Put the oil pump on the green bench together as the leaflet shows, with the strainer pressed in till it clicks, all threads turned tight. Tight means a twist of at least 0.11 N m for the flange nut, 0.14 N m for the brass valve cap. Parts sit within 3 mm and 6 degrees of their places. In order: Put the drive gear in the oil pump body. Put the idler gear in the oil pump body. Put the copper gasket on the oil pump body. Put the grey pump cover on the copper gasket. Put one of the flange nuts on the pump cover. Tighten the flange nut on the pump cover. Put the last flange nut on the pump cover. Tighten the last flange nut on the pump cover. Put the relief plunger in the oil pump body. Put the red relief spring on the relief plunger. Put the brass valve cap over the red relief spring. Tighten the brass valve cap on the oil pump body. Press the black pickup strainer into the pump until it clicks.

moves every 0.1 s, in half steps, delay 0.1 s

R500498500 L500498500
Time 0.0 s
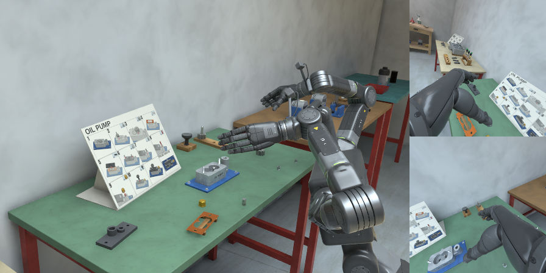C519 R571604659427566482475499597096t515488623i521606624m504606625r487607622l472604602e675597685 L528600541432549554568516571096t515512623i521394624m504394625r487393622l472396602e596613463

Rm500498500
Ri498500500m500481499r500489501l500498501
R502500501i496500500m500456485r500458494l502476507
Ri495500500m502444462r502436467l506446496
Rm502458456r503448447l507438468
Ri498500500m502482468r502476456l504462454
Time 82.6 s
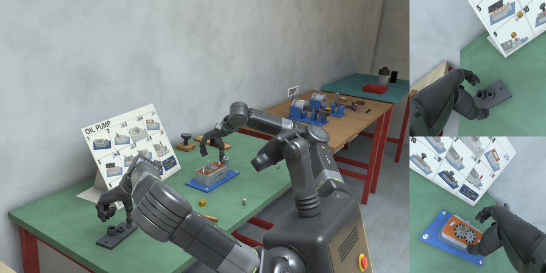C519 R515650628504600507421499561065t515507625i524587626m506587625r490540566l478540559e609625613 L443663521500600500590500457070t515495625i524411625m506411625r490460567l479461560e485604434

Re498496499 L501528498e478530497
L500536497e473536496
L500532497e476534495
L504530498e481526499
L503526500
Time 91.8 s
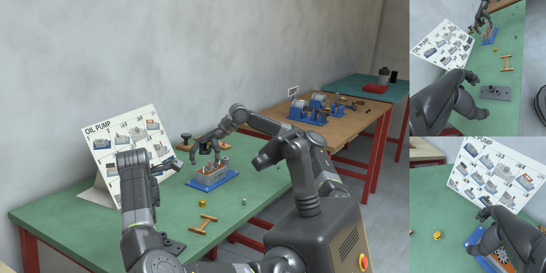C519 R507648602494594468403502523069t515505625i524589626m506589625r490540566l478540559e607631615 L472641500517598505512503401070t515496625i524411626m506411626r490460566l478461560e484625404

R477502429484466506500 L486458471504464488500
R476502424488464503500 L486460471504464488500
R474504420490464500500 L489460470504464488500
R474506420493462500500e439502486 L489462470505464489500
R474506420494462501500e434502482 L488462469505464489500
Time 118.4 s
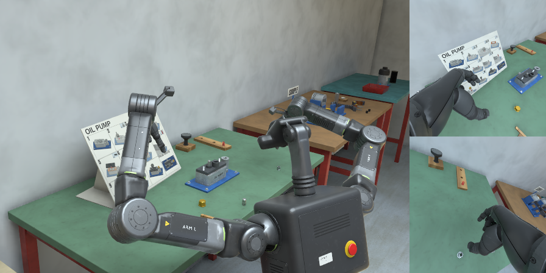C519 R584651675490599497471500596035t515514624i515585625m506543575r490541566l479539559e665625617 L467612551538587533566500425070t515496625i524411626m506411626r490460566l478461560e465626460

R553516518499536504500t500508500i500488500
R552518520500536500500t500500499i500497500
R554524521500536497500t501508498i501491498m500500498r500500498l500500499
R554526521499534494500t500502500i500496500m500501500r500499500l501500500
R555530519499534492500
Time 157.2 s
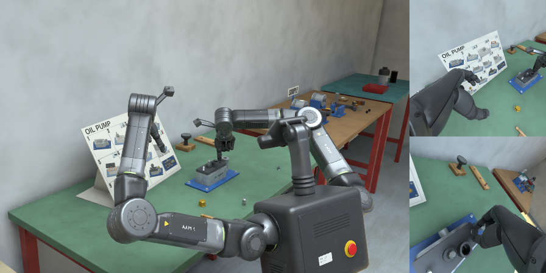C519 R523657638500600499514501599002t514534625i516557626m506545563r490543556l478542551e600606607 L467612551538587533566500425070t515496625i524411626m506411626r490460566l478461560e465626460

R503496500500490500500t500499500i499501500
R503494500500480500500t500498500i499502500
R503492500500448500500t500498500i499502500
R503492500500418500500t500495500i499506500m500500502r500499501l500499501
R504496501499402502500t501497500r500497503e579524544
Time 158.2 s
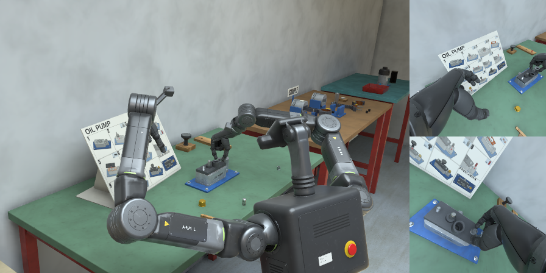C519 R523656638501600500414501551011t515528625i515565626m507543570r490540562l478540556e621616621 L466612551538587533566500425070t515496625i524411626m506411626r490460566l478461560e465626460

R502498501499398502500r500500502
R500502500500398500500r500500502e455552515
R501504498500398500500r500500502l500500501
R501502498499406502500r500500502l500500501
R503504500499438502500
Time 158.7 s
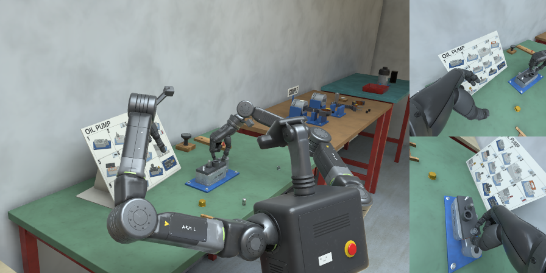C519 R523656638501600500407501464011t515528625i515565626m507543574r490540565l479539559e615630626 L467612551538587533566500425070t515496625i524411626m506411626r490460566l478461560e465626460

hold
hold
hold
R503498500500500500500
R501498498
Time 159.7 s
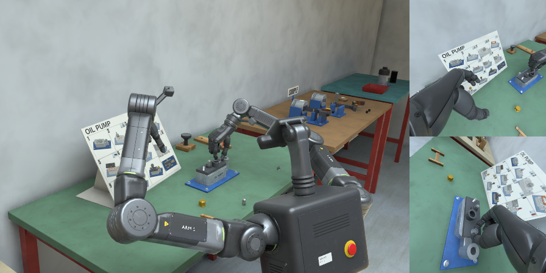C519 R523657638500600500415500447002t515534624i516559626m507543574r490540566l479539559e609633625 L466612551538587533566500425070t515496625i524411626m506411626r490460566l478461560e465626460

R503498500500504500500t500504499i501492498
R504498498502508501500t501509497i502488496m500500497r500500498l500501498
R504498501502512501500t502512496i503484495r500500497l501500497
R504498501500532500500t501512496m500500497l501501497
R504498501500566500500m500500497r500500497l501501497e554474504
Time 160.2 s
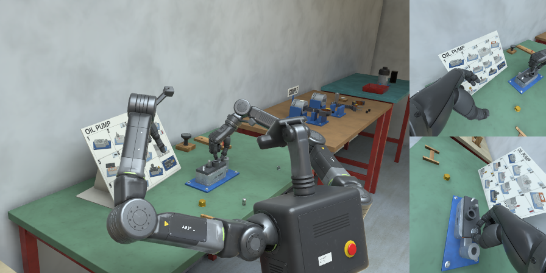C519 R523657638500600500411500454001t515535624i516558626m507544571r490540564l479539557e610633626 L466612551538587533566500425070t515496625i524411626m506411626r490460566l478461560e465626460

R506496499500590500500m500500497r500500497
R506498499500600500500t502512496i501486495m500500497l500500498
R504498501500602500500t503511496m500500497r500500497l500500498
R504498501502602501500e508434471
R506498499502602501500m500500497r500501497l500501498
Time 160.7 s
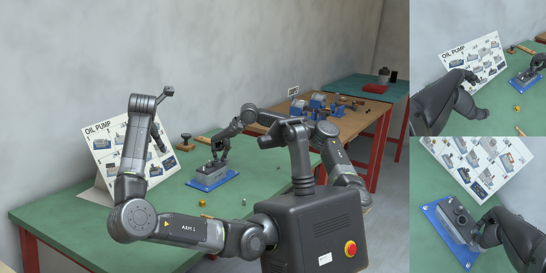C519 R523657638501600499406501533001t514535624i516558626m507544567r491540560l479540554e623623625 L467612551538587533566500425070t515496625i524411626m506411626r490460566l478461560e465626460

R506498499502602501500
R504498498500600500500e445444456
R504498498500602500500m500501498r499501499l500501499
R504498498501602498500
R503498500501602498500e407482451
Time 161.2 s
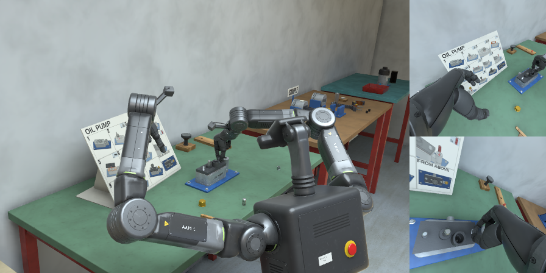C519 R523657638500600499469501595001t515535624i516557626m507544564r490541557l478541552e614608614 L466612551538587533566500425070t515496625i524411626m506411626r490460566l478461560e465626460

R503498500501580498500r500501499
R502496497501540498500
hold
hold
hold
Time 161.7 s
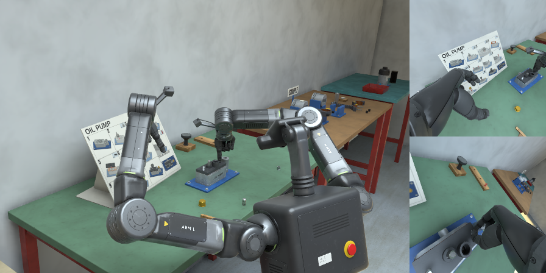C519 R523657638500600500514500599002t514534624i516557626m507545563r490542556l478542551e600606607 L467612551538587533566500425070t515496625i524411626m506411626r490460566l478461560e465626460

hold
R503498500500498500500t502510498i501490497
R503498500499494502500t501503499i501497499
R504496498499488502500t500499500i500501500
R503494500500478500500i500501500
R503492500500450500500t500498500i500501500
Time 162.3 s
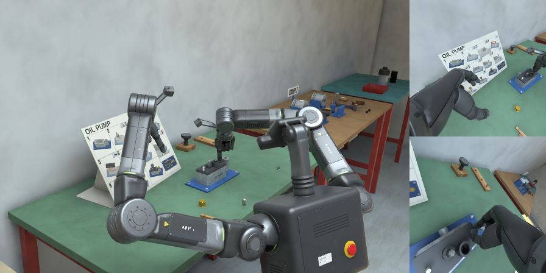C519 R523657638500600499509500600003t515533624i516558626m507545563r490542556l478542551e601606608 L467612551538587533566500425070t515496625i524411626m506411626r490460566l478461560e465626460

R503492500500420500500t500497500i500502500e567508533
R504496501499406502500t500494500i499506499m500500502r500499501l500499501e577520540
R503496500499402502500i499508498m500499505r500497503l500500503
R501498498500402500500t500498500i499505499m500499504r500499506l500498505
R500496500500402503500t501501500i500501500m500499507r500499505l500499503e544554541
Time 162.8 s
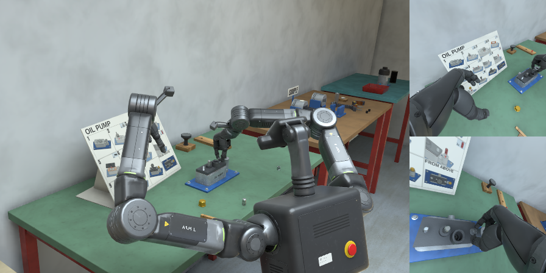C519 R523656638501600499445501584011t514528624i515564625m507544565r490541558l478541552e617610616 L467612551538587533566500425070t515496625i524411626m506411626r490460566l478461560e465627460

R503498500499402502500l501498504
R503498500499402502500m499500505r500500502
R502502501499400502500r500500502l501499503
R502502501499402502500m500500502r500500502
R503504500500402500500r500500502l500500502e443548508
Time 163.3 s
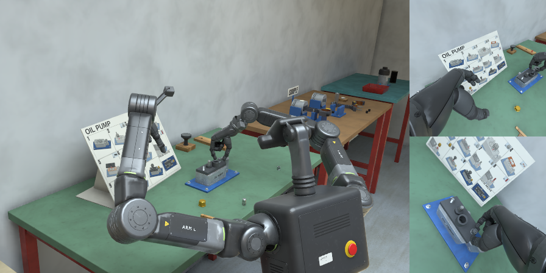C519 R523656638501600500401501511011t515528624i515565626m506543573r490540563l479539558e622625625 L467612551538587533566500425070t515496625i524411626m506411626r490460566l478461560e465626460

R501504498500406500500m500500501r500500502l500500501
R501500498500438503500
hold
hold
hold
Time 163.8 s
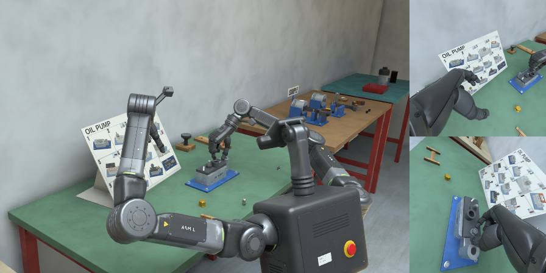C519 R523657639499600500413500451010t515528624i515565626m506543574r490540566l479539560e610633626 L466612551538587533566500425070t515496625i524411626m506411626r490460566l478461560e465626460

hold
R501500498
Rt500504500i500495500
R503498500500502497500
R503498500t500504500i500494500
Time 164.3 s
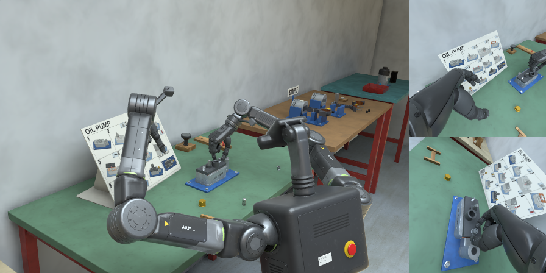C519 R523657638500600500413500451009t515529624i515564626m506543574r490540566l479539560e610633626 L466612551538587533566500425070t515496625i524411626m506411626r490460566l478461560e465626460

R503498500500502500500t500504500i501494500
R503498500502504501500t500504500i501494500
R504498501500504500500t500504500i500499499
R503498500500508500500t500502499i501495498
R503500500500512500500t500506498i501490497m500500498r500501498l500500499e510494500
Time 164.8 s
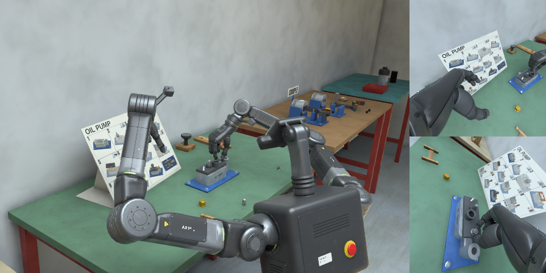C519 R523657638501600500412501453002t515534625i516559626m506543574r490540566l479539560e610633626 L466612551538587533566500425070t515496625i524411626m506411626r490460566l478461560e465626460

R504498498500532500500t501510496i502486495m500500497r500500497l501500497
R506498499500564500500t501511496i502486495m500500497
R504498501502588501500m500500497r500500497l501501497e561462497
R504498501502598501500m500500497r500500497l501500497
R506498499500600500500m500500497
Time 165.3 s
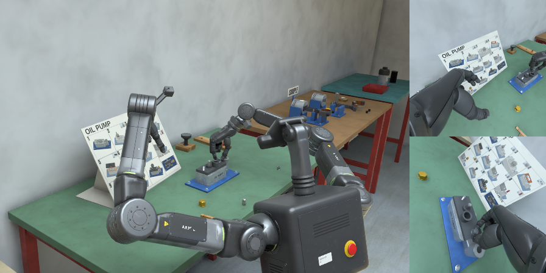C519 R523657638501600500400501493001t514534624i516557625m506544571r490540563l479539557e619628626 L466612551538587533566500425070t515496625i524411626m506411626r490460566l478461560e465626460

R506498499500598500500t502511497m500500497r500500497l500500498e504436471
R506498499500600500500
R504498498502600501500m500500497r500501497l500501498
R504498498502600501500e444446455
R504498498500600500500i502487496m500500497l500501498
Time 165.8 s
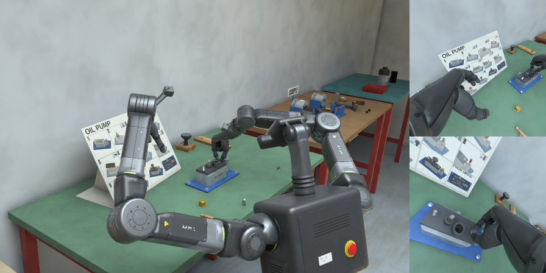C519 R523657638500600499432501573001t514535624i516557626m506544567r490540559l479540553e620613619 L466612551538587533566500425070t515496625i524411626m506411626r490460566l478461560e465626460

R504498498501600498500t503511497m500500497r499501499e417480461
R504498498501600498500
R504498498501578498500
R502498497501538498500i502488496m500501499r500501499l500501499
hold
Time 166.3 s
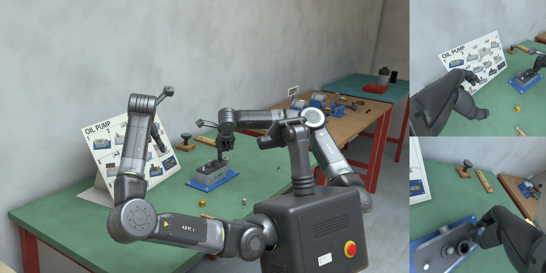C519 R523657638499600499509501600001t515534624i516557626m506544563r490541557l479541552e602607609 L466612551538587533566500425070t515496625i524411626m506411626r490460566l478461560e465626460

R504498498500502500500
hold
R501498498
hold
hold
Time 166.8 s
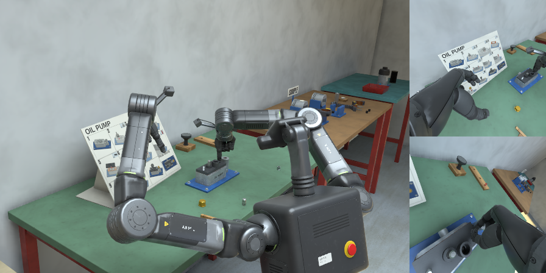C519 R523657638500600500514500599002t515534624i516557626m506545562r490542556l478542551e600607608 L467612551538587533566500425070t515496625i524411626m506411626r490460566l478461560e465626460

hold
R503498500500498500500t502509498i502491497r500501500
R503498500500496500500t501503499i501497499
R503498500500490500500t500499500i500501500r500499500
R501496498499478502500t500499500i499501500r500499500
R503494500499450502500t500498500i499502500
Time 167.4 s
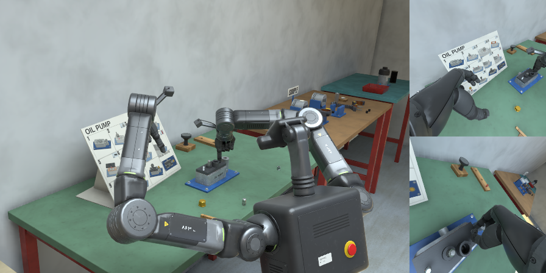C519 R523657638500600500509500600004t515533624i516559626m506545562r490542556l478542551e601607609 L466612551538587533566500425070t515496625i524411626m506411626r490460566l478461560e465626460

R503492500500422500500t500497500i500502500
R504494501500406500500t500494500i499506499m500500502r500500501l500499501e574522541
R503496500500404500500t500496500i499507499r500498503
R503496500499404502500t500499500i499504499m500499507r500499506l500499504
R503498500499404502500i500501500m500499504r500499504e547552538
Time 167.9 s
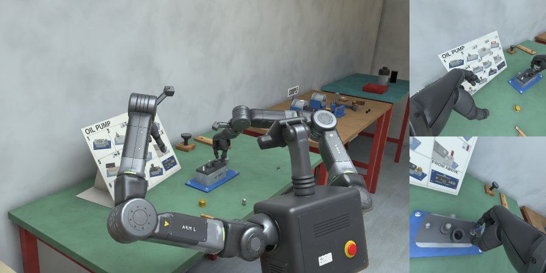C519 R523656638501600500440501580012t515528624i515565625m507545564r490540558l478541552e616611617 L467612551538587533566500425070t515496625i524411626m506411626r490460566l478461560e465626460

R502498501499402502500m500499507r500500503l501499506
R502498501499402502500m500500505r500500502
R502500501500402500500i500499500m500500505r500500502l501499504
R503502500500404500500r500500502l500500502
R501502498499402502500r500500502e449542506
